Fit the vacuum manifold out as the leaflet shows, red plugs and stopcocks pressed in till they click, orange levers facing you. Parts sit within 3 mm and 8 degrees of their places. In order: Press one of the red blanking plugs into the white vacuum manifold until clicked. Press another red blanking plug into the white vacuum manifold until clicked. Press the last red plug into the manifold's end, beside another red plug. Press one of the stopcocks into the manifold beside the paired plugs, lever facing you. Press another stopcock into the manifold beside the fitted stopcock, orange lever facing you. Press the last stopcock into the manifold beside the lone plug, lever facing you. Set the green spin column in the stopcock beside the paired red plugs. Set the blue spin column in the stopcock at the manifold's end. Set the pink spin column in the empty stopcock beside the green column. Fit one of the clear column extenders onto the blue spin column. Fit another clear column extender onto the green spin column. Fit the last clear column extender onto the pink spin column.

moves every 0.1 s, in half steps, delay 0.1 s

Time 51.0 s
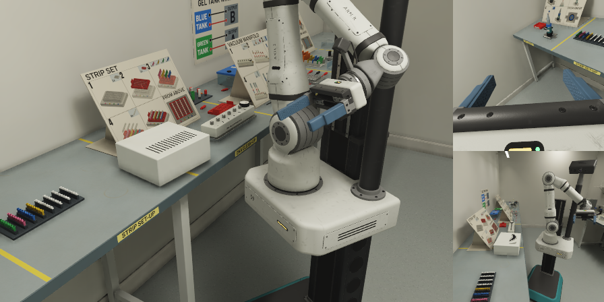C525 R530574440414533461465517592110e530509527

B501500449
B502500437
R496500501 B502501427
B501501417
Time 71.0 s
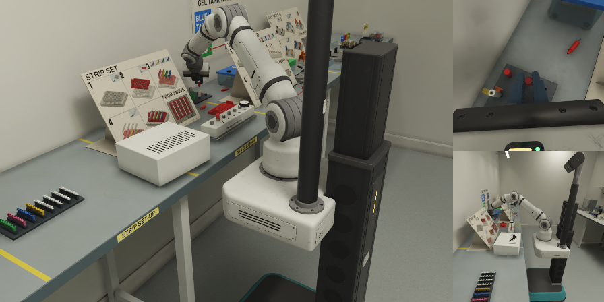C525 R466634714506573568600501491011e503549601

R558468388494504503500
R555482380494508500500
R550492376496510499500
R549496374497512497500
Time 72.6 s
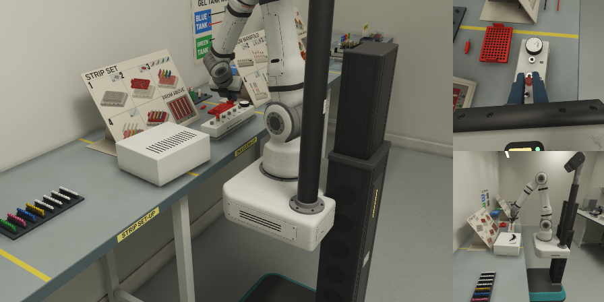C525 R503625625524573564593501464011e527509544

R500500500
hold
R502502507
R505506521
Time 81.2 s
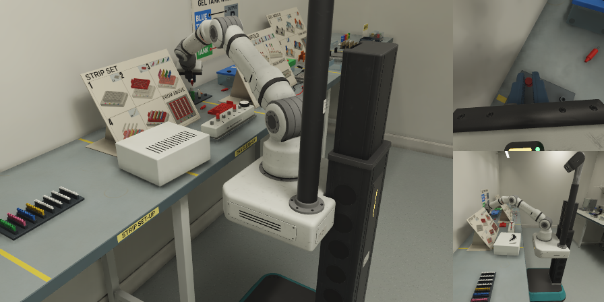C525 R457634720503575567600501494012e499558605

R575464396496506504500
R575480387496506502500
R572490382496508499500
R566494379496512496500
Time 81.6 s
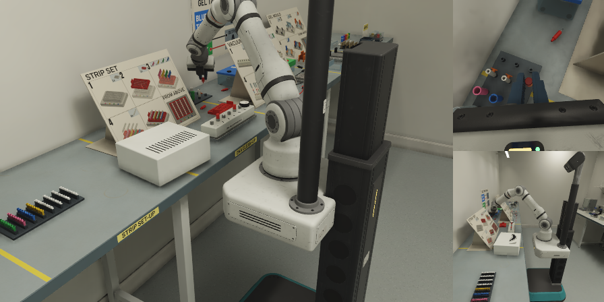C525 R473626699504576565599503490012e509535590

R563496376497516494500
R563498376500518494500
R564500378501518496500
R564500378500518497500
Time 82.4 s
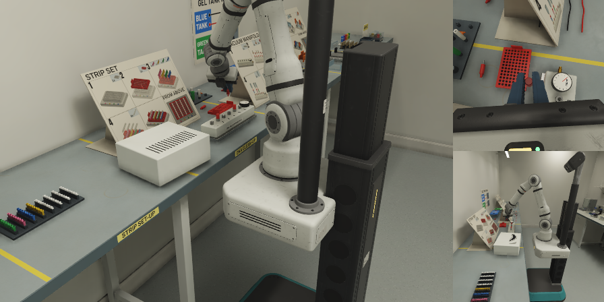C525 R500624648521575562595500468012e523513557

R531500442503510500500
R518500468
R506502487
hold
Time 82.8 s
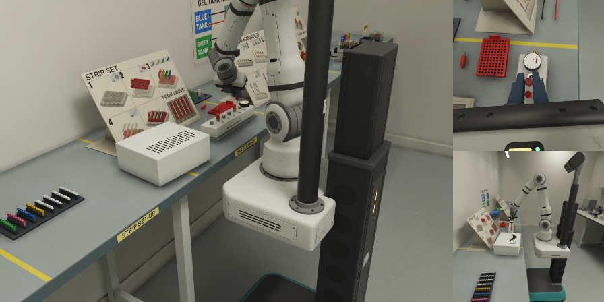C525 R507624634526574562592501461012e527510548

R500500500
hold
R503502506
R507506517
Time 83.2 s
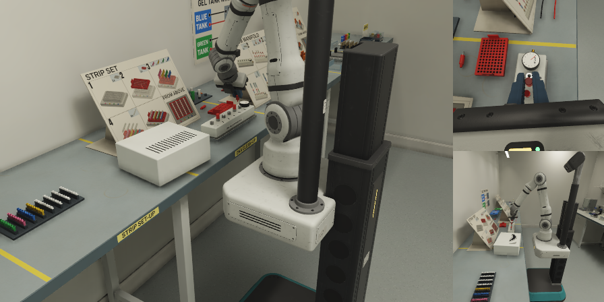C525 R508624634526574562592500461012e527510548

R508508524
R508510521
R506512514
R503512508
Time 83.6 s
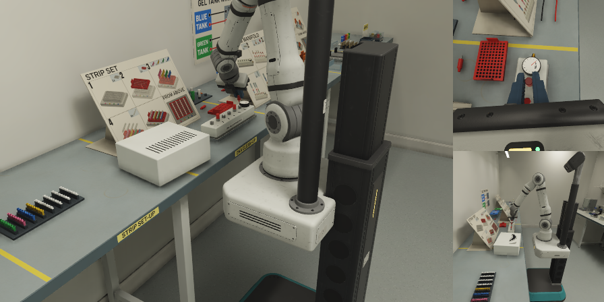C525 R509626638526574562592500461012e526511552

R502514504
R500514500
R500514500
R500514500
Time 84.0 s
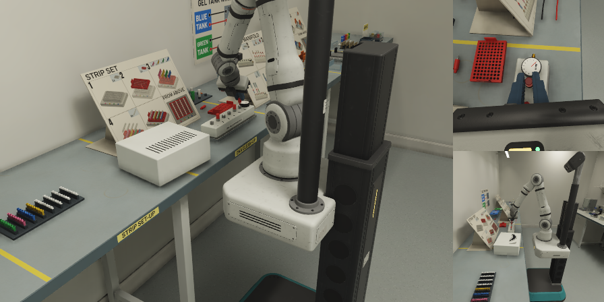C525 R510629639526574562592500461012e525512555

R500512500
R500510500
hold
R500502500
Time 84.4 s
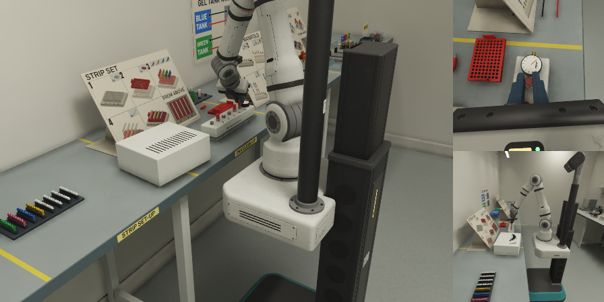C525 R510632639526574562592500461012e524512557

hold
hold
R500504500
R500510500
R501516499
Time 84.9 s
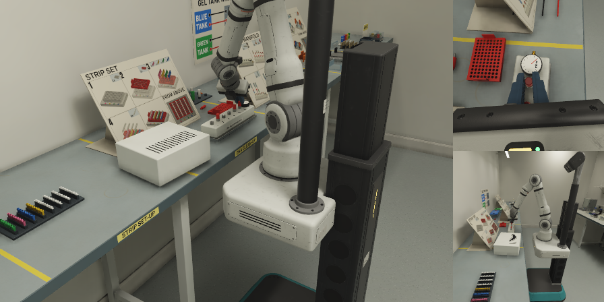C525 R510632639526574562592500461012e523513557

R501522499
R501526499
R501530499
hold
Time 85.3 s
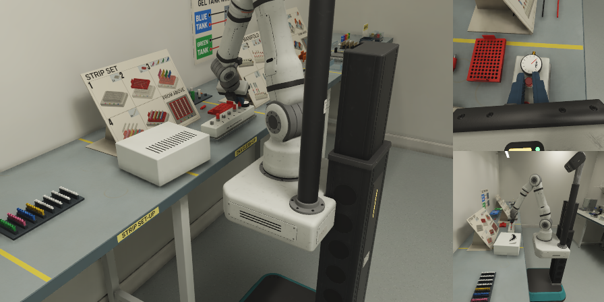C525 R510632639526572564592501461012e523513558

hold
R500522500
R500514500
R500506500
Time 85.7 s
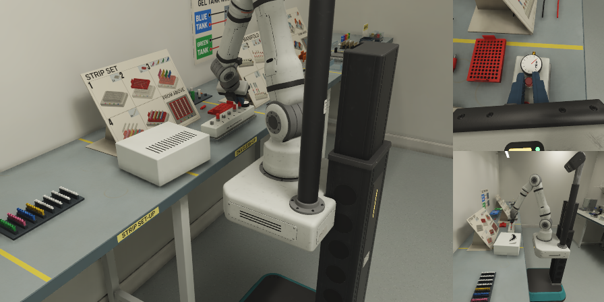C525 R510632639526572564592501461012e522513558

R500500500
R500498500
hold
hold
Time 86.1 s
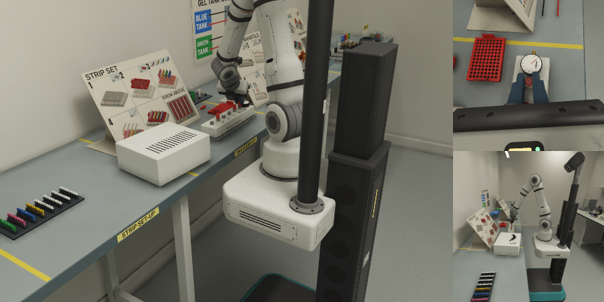C525 R510633639526574562592500461012e523513557

R500498500500500500510
hold
hold
hold
R500498500
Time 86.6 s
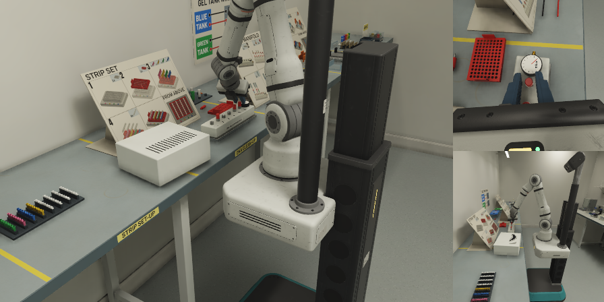C525 R510632639526574562592500461022e523513557

R500484500
R499470501
R491470510500496500500
R482480526500488500500
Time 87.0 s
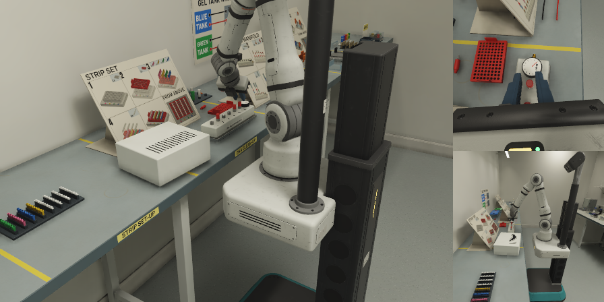C525 R509628639526574562592500461022e525512555

R462494554500474500500
R443504578500462500500
R427510596501454501500
R421512606504448501500
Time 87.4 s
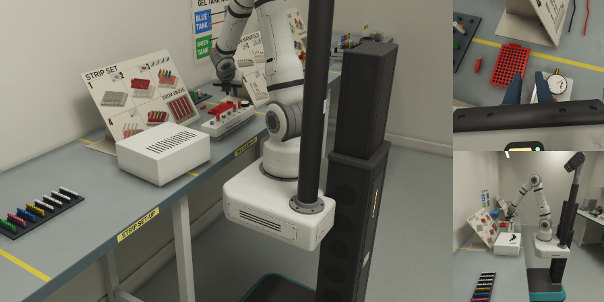C525 R500627653512574566598500482022e524513559

R417512611504446501500
R415512609504446501500
R419510605503450500500
R423506600503454500500
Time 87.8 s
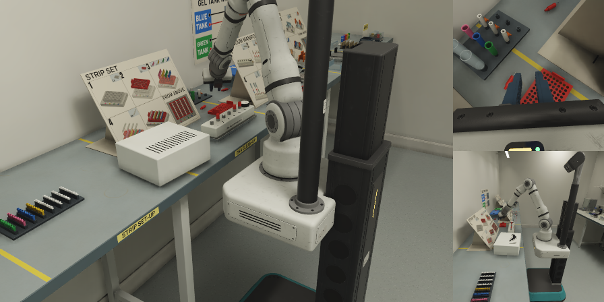C525 R482630676486572568598501520022e520520574

R429502597501458499500
R437502591498462496500
R453498573497472497500
R473496551493482499500
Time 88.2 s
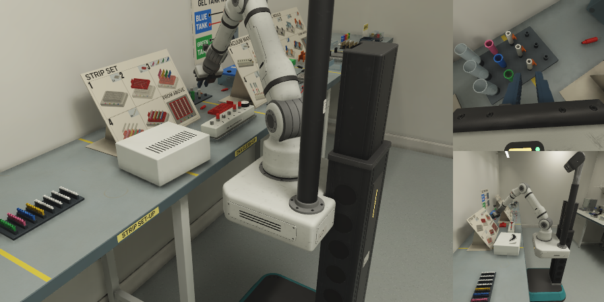C525 R468631695468573561588499548022e516531589

R487496526494490500500
R496498510
hold
hold
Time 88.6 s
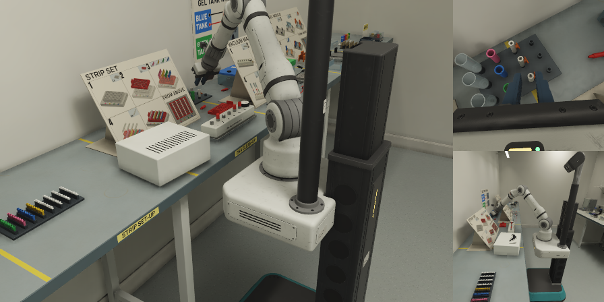C525 R466631700465575556585500553022e516536594

R496506510
R494516519
R493528520
R494536516
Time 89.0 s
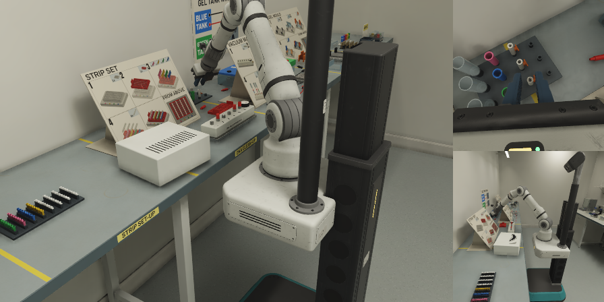C525 R465633703465574557585500553022e515538596

R495534509
R499528501
R501514499
hold
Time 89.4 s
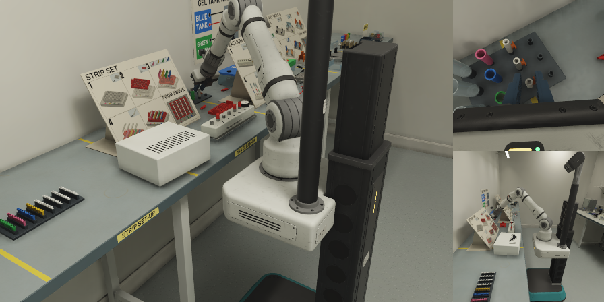C525 R464640704465574557585500553022e513542600

hold
R500500500500500500478
hold
hold
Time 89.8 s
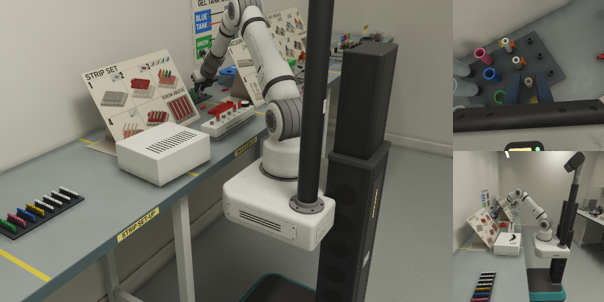C525 R464640704465574557585500553020e513543600

R500498500
hold
hold
R500496500
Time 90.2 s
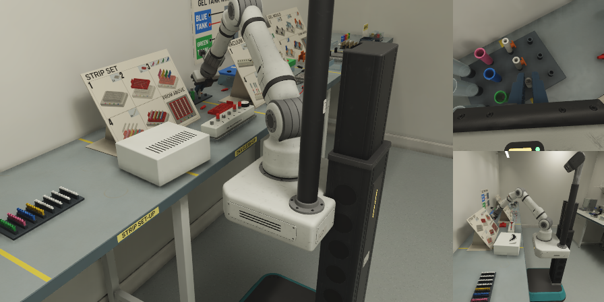C525 R464640704465574557585500553011e513543600

R500482500
R501466499501502501500
R499456489509506502500
R501452472516512503500
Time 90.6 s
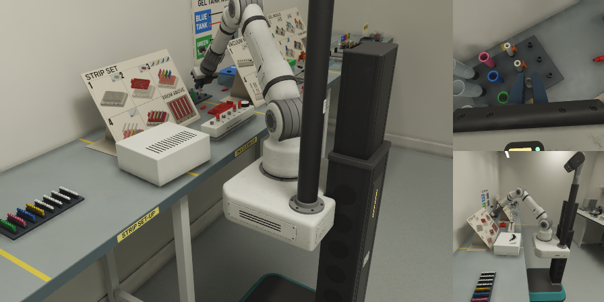C525 R464635704465573558586500552011e514541599

R517450445519526503500
R538452419517536505500
R554462398507542507500
R562476386496546510500
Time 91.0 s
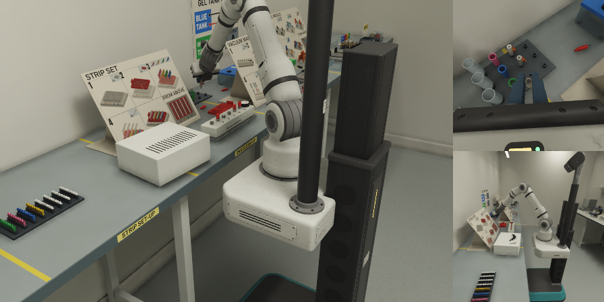C525 R469625691476564573594498533011e515529586

R556490384491552510500
R546498383490556508500
R539504387492558500500
R537504393493560499500
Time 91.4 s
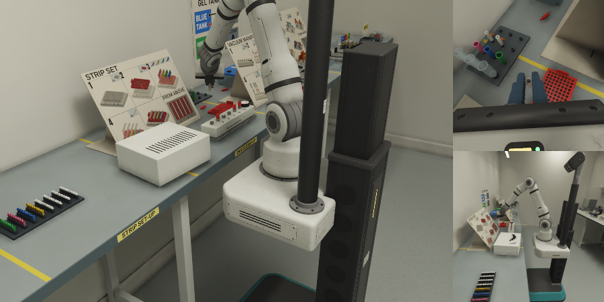C525 R480622666500567574600505495011e517518568

R536502398493560499500
R533498401492560500500
R529496402492560500500
R526496402492560500500
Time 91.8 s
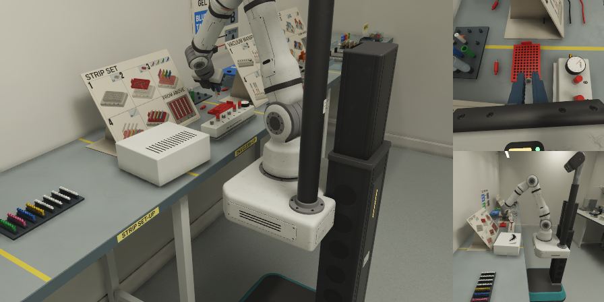C525 R488622644530571563589504454011e515515559

R526496402494560500500
R526496408494556500500
R520496427494544500500
R510498450497532500500
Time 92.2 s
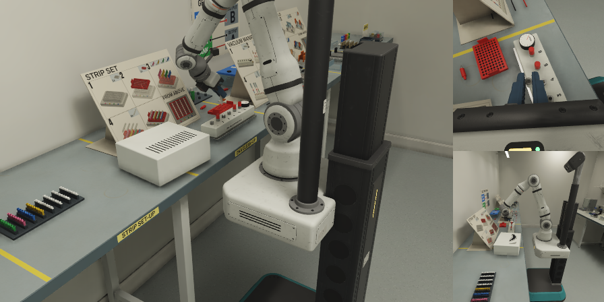C525 R494621624552574543563501422011e514514554

R504498474499518499500
R501500493
hold
hold
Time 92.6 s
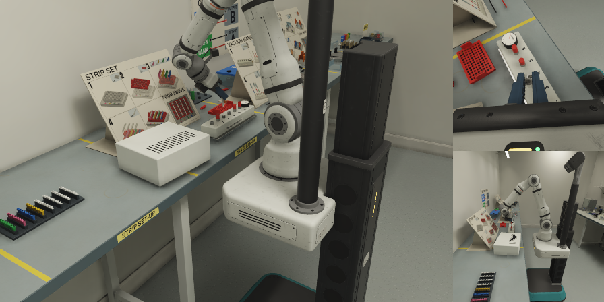C525 R495621619557574536554500416011e513514553

hold
hold
R512504508
R523508513
R526510513
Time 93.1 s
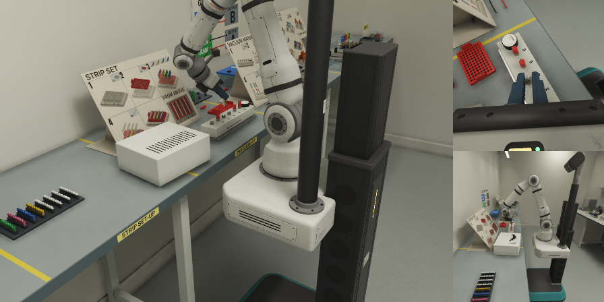C525 R496622620557574536554500416011e513514553

R519512509
R510514507
R507516504
R504516501
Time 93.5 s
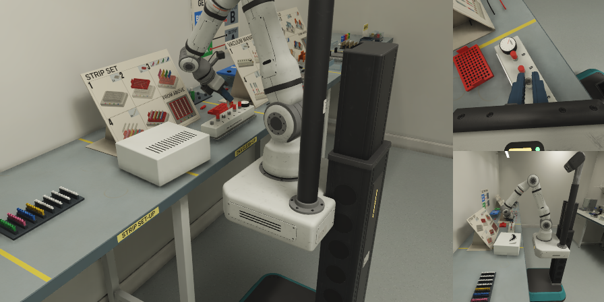C525 R500625622557574536554500416011e514514555

R500516500
R497516500
R500514500
R501510499
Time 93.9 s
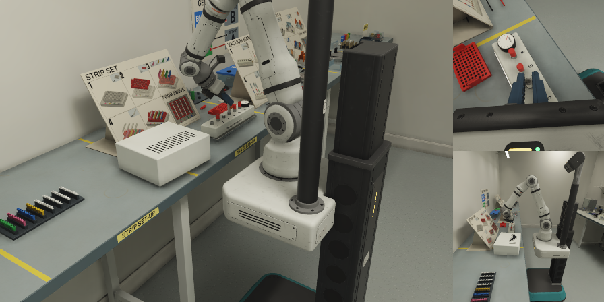C525 R500628622557574536554500416011e512515557

R500506500
hold
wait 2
R500506500
R501512499
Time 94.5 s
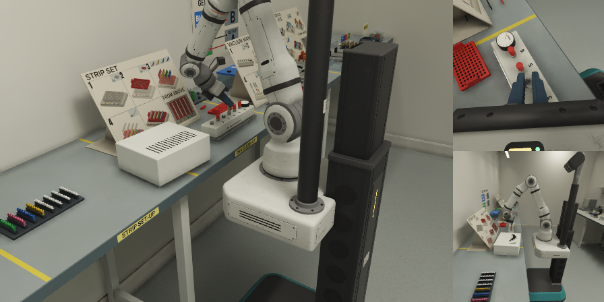C525 R500629622557574536554500416011e511516558

R501516499
R501522499
R501528499
R503530500
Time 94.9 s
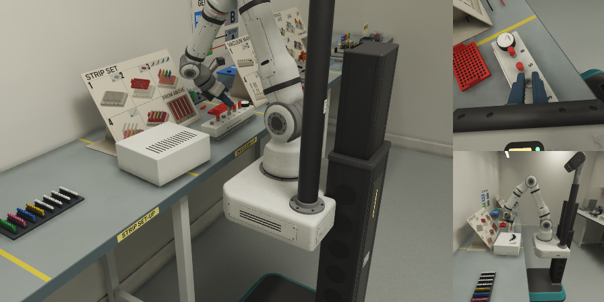C525 R500629622557573538554501416011e510516558

R501530499
hold
R501522499
R501516499
R500508500
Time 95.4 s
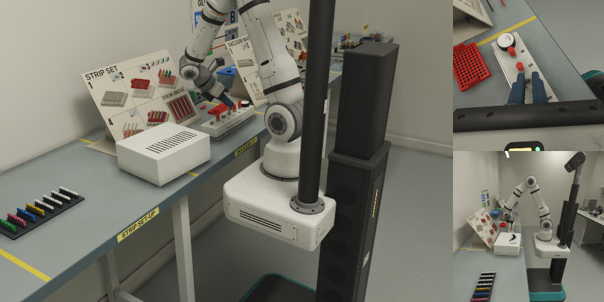C525 R500630622558572538554501416011e510516558

R500502500
R500500500
hold
hold
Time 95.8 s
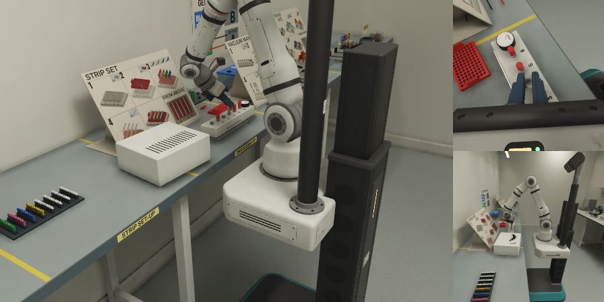C525 R500630622557574537554500416011e511516558

R500500500499502501511
hold
hold
hold
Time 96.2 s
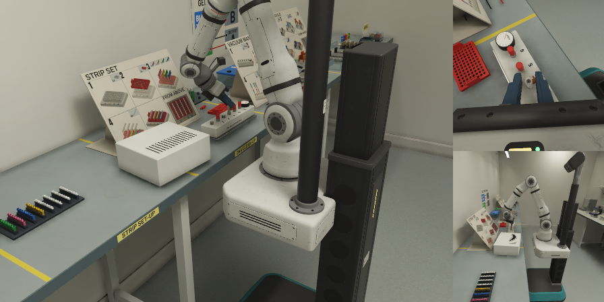C525 R500630622557574536554500416022e511516558

R500490500
R500474500
R499466504500496500500
R495470514501488501500
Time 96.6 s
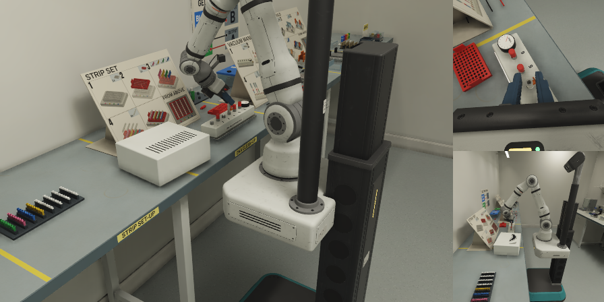C525 R500626622557574536554500416022e513515557

R488482537501474501500
R476492562501458499500
R467502581501446499500
R462508584501442501500
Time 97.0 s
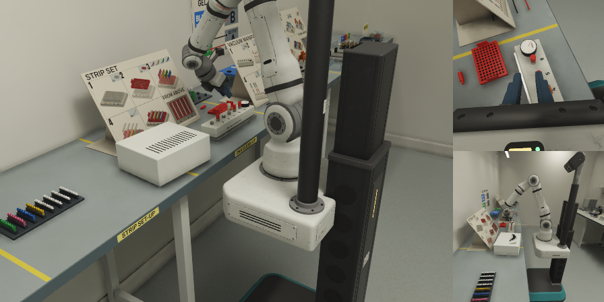C525 R496623632547574549572500430022e515514555

R462510584503440503500
R461510586503438503500
R459512587503438503500
R458512589504440504500
